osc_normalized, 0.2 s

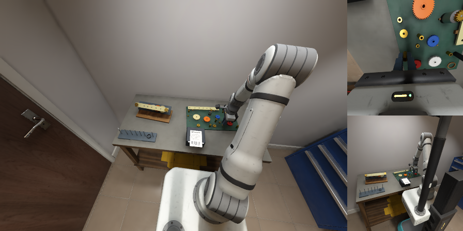R 527 -134 73, 0 0 -100, 100 -1 0, 11. Base. Head 8 51. Camera 0 160 746, 63 8 -77, 13 -99 0

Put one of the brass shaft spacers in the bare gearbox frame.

[-0.067, 0.244, 0.128, 0.000, 0.000, 0.000, 1.00, 0.000, 0.000, 0.000, 0.000, 0.000]
